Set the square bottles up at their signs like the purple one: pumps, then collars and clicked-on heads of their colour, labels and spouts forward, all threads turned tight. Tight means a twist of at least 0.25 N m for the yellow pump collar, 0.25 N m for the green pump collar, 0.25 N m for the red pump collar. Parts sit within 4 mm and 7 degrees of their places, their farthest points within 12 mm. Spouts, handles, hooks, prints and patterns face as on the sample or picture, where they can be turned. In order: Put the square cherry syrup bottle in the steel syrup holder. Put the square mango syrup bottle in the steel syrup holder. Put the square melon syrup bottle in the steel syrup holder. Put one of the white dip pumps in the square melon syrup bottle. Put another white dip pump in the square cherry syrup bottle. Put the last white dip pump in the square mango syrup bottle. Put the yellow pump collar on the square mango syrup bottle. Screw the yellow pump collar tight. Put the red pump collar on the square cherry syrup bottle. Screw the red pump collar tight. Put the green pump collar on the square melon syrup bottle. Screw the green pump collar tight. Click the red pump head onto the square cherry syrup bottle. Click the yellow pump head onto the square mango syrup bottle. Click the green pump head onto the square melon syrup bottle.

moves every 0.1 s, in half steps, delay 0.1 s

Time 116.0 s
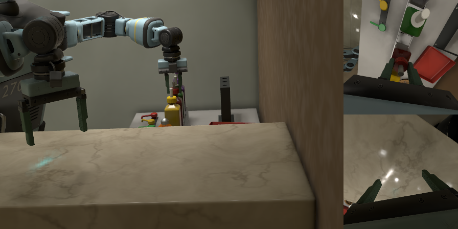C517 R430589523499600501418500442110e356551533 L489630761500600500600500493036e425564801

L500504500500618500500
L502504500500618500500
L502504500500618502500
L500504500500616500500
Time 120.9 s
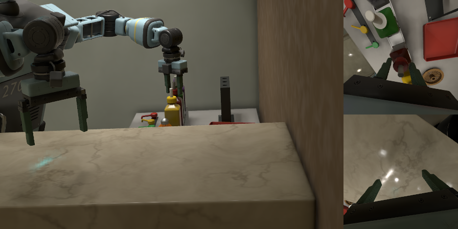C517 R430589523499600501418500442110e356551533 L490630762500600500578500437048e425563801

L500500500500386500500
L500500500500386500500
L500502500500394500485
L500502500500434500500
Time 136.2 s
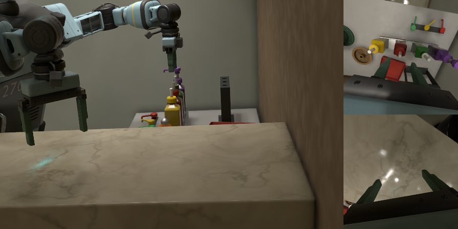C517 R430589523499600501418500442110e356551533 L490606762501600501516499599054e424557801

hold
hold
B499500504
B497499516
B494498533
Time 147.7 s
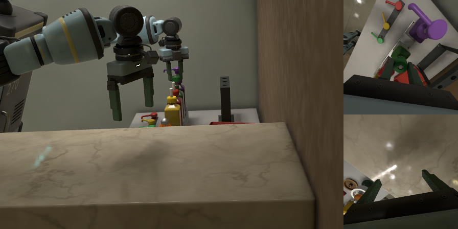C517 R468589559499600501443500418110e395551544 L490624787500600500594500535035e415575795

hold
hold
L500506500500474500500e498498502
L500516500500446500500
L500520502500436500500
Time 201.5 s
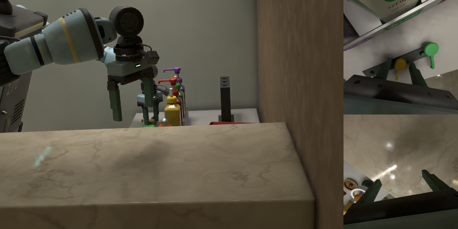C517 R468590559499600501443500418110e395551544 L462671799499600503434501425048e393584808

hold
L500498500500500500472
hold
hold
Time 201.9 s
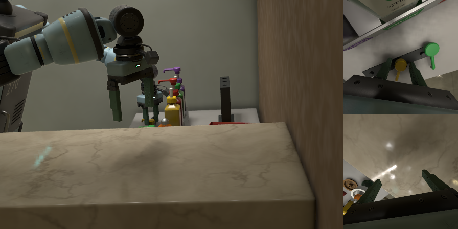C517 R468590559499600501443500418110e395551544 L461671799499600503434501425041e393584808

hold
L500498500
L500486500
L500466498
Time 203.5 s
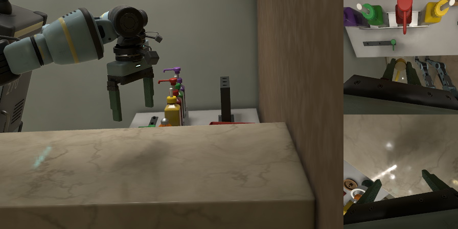C517 R468590559499600501443500418110e395551544 L457612767499600502467501406029e396569810

L578464412500476500500e597482429
L595490420500478500500e591484419
L597506431500480500500e579494417
L588512443500482498500e563498423
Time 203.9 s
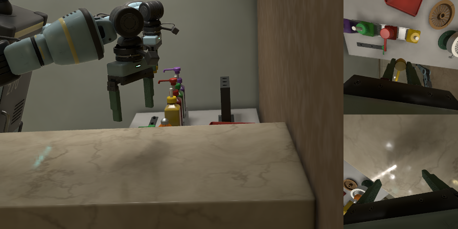C517 R468590559499600500443500418110e395551544 L472603748497600501484501401029e416567794

L564514460500488498500
L540506476499492496500
L519502490
hold
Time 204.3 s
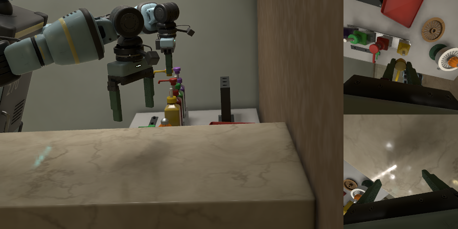C517 R468590559499600501443500418110e395551544 L487605738498600501495501400029e427566781

hold
hold
L501514496
L502526492
L502540488
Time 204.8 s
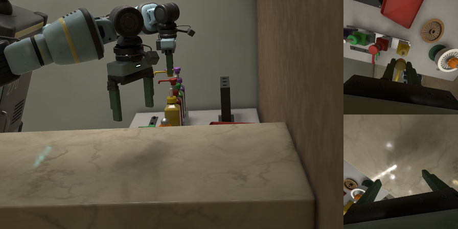C517 R468590559499600501443500418110e395551544 L487606738499600501495501400029e427567780

L502544490498502500500
L501540494
L500526498
L500518500
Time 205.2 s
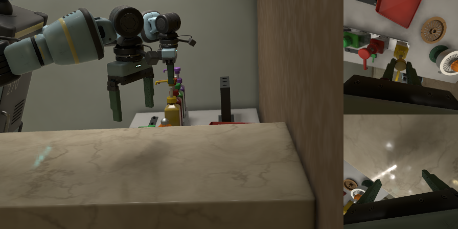C517 R468590559499600501443500418110e395551544 L488614736499600500494500400029e427571780

L500516500
hold
hold
hold
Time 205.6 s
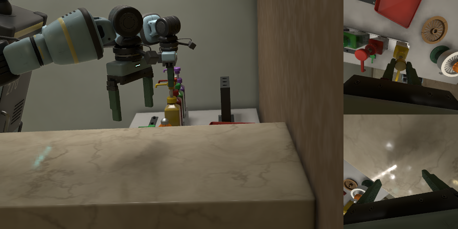C517 R467590559499600501443500418110e395551544 L488617736499600500494500400029e427572780

hold
L500504500
L500498500
hold
hold
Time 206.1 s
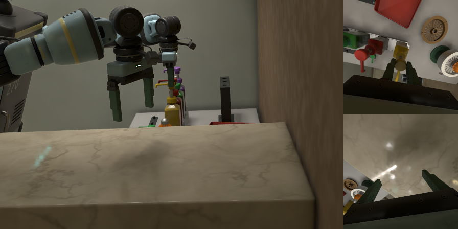C517 R468590559499600501443500418110e395551544 L488617736499600500494500400029e427572780

L500504502
L500508502
L500510500
L500512500
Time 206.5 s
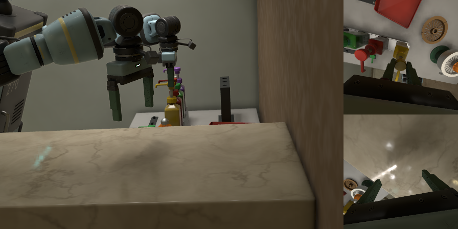C517 R468590559499600501443500418110e395551544 L488617736499600500494500400029e427572780

hold
hold
hold
hold
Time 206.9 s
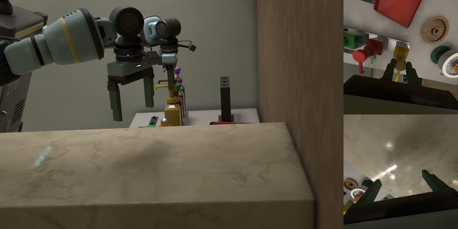C517 R468590559499600501443500418110e395551544 L488619736499600500494500400029e427573780

L502500500
L502506500
L500510500
L500512500
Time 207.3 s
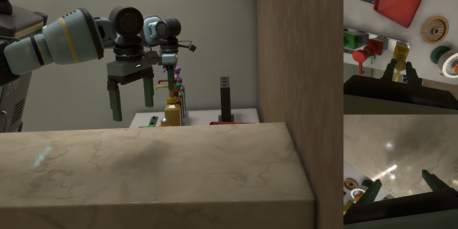C517 R468590559499600501443500418110e395551544 L488619736499600500494500400029e427573780

L500514500
L502520500
L502524500
L500528500500500502500
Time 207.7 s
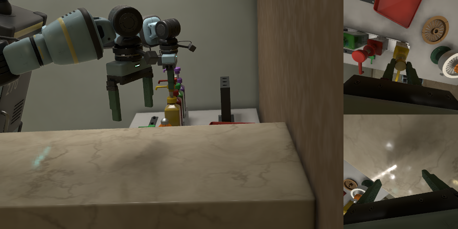C517 R467590559499600501443500418110e395551544 L488619736499600500494500400029e427573780

L502532500
L502536500
L502540500
L502546500
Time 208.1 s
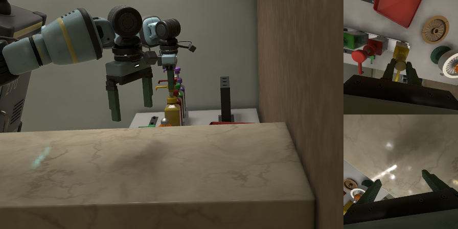C517 R467590559499600501443500418110e395551544 L488619736499600500494500400029e427574780

R506502501 L504504501
hold
hold
hold
hold
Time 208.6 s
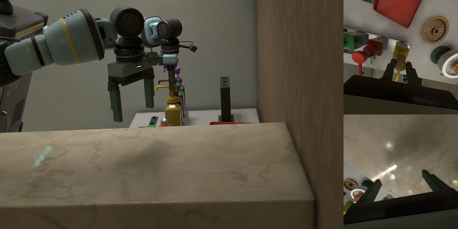C517 R468590559499600501443500418110e395551544 L488619736498600500494500400029e427574779

L500504500
L500502500
L498498500
L498496500
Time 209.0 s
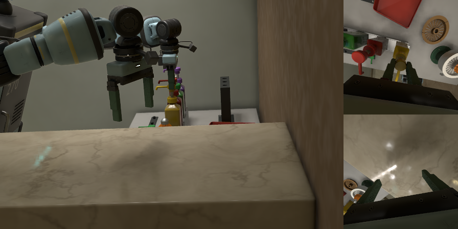C517 R468590559499600501443500418110e395551544 L488619736498600500494500400029e427574780

hold
hold
hold
L500498498500500500519
hold
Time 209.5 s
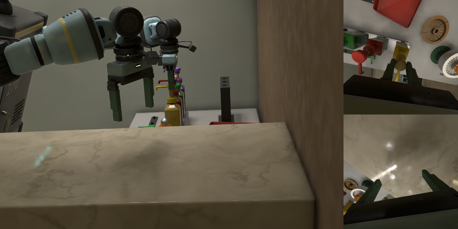C517 R468590559499600501443500418110e395551544 L488619736498600500494500400029e427574780

hold
hold
L500500502
L500490502
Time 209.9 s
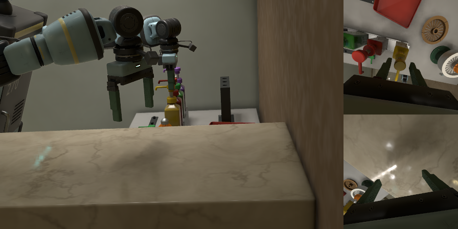C517 R468590559499600501443500418110e395551544 L488619736499600500494500400048e427573780

L498474502
L491456502
L480446506500500498500
L452462514499500496500
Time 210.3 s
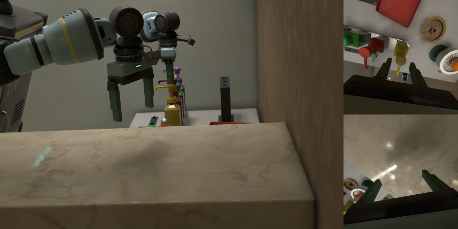C517 R468590559499600501443500418110e395551544 L487612736499600500494500400048e427571780

L424490523499502494500
L403510533499502494500e434504578
L396520537499502494500
L408540550499502494500
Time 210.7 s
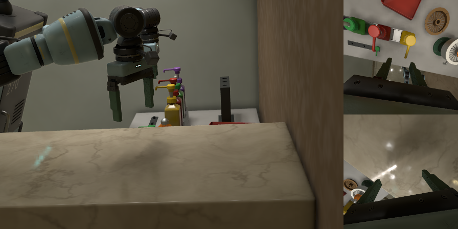C517 R468590559499600501443500418110e395551544 L469609742504600500493500400048e417571793

L429562563499502496500
L461578569497502495500
L487586571497502493500
L501592572499502494500
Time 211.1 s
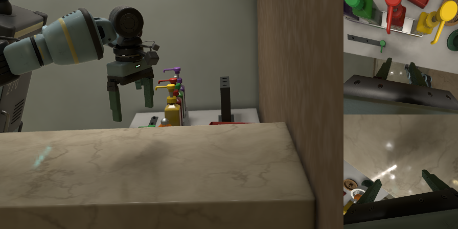C517 R468590559499600501443500418110e394551544 L457623755510600499491500400048e398573808

L509592572499502494500
L511592572497502493500
L511590572498502491500
L512586560500502492500
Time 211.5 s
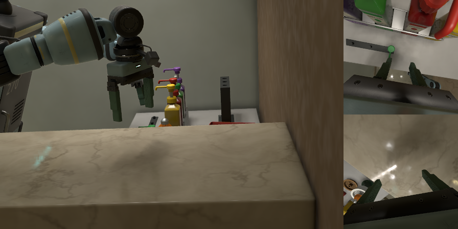C517 R468590559499600501443500418110e394551544 L459643771514599498490499401048e388575813

L512574539499502494500
L510556521e505508497
L507534506500500498500
L504516499500500498500
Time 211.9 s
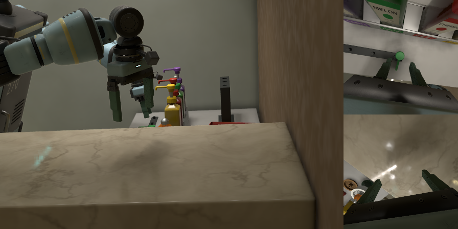C517 R468590559499600501443500418110e394551544 L461658779518598497489499401048e386577813

hold
hold
hold
L502510502
L503524503
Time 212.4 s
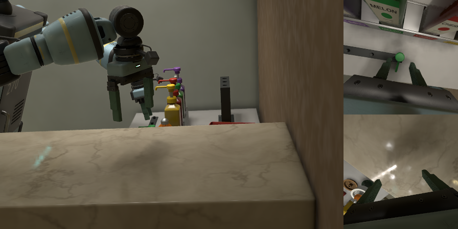C517 R468590559499600501443500418110e394551544 L461659779519598497488500401048e387578813

L508540502500500498500
L510548500
L509542498
L508528500
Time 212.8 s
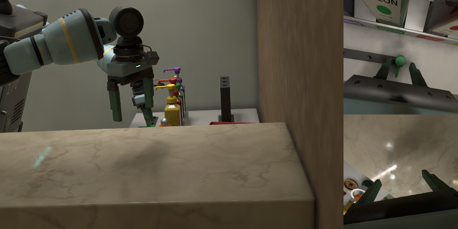C517 R468590559499600501443500418110e395551544 L462667780519598498488500401048e389581811

R500500500 L504514501
L500504500
hold
hold
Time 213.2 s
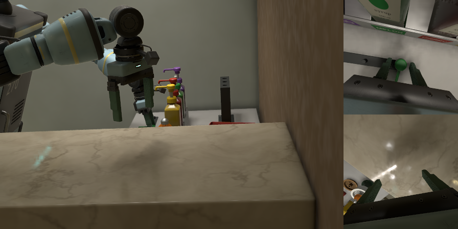C517 R468590559499600501443500418110e395551544 L463671780520598498488500401048e390583810

L500500500500500500472
hold
hold
hold
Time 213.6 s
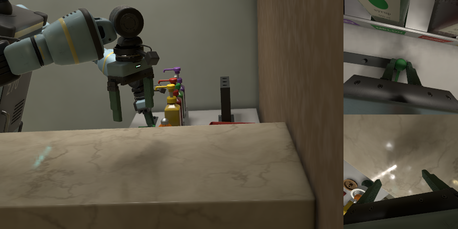C517 R468590559499600501443500418110e395551544 L463671780520598498488500401030e390583810

L500498500
L500486500
L502470500
L505444503502498500500
L514420509
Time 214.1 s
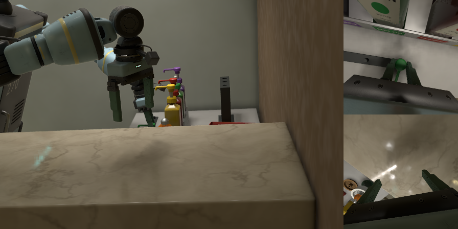C517 R468590559499600501443500418110e395551544 L463667780520598498488500401029e389582811

L535406518500496500500
L552402525500496500500
L546396522500496500500
L532386515500496500500e512468501
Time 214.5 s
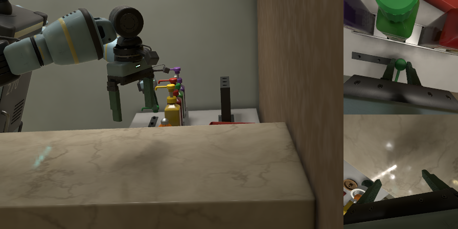C517 R468590559499600501443500418110e395551544 L470648783520598499491501400029e390577811

L515380507500496500500
L505380503502496500500
L518384504502496500500
L537394508500496500500
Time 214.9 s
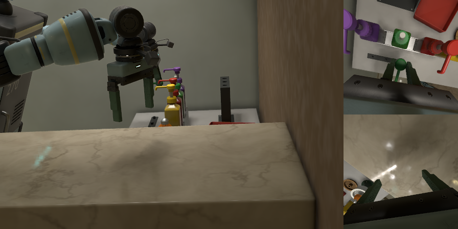C517 R468590559499600501443500418110e395551544 L475622785520598500494501400029e392571812

L559424512500496500500
L572454515
L561480513502498498500
L539494508
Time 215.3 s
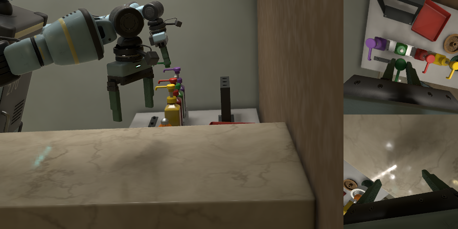C517 R468590559499600501443500418110e395551544 L486605788520598499496500400029e403568806

L519500506500498498500
hold
hold
hold
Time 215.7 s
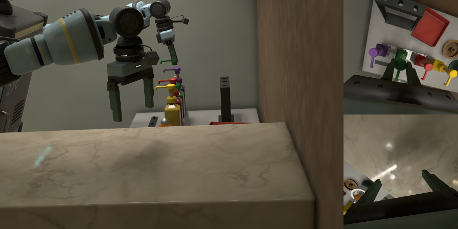C517 R468590559499600501443500418110e395551544 L491604789521598500498501400029e407568803

hold
L499512496
L500524492e498502502
L500532490
L502534492
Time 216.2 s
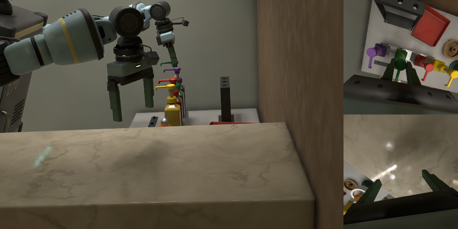C517 R468590559499600501443500418110e395551544 L491607788520598500498501400029e407568803

L501532496
L500522498498502500500
L500518500
L500518500
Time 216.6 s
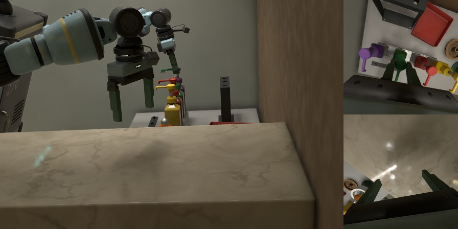C517 R468590559499600501443500418110e395551544 L492613787521598500497500400029e406570803

L500516500
L500512500
L500508500
hold
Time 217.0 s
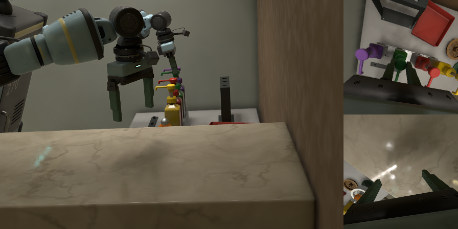C517 R468590559499600501443500418110e395551544 L491617787521598499497500400029e406571803

hold
hold
L500502500
L500506500
L500510500
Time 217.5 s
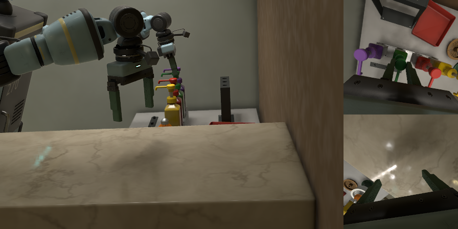C517 R468590559499600501443500418110e395551544 L492618787521598499497500400029e406572803

L500512500
L500514500
L500518500
L500524500
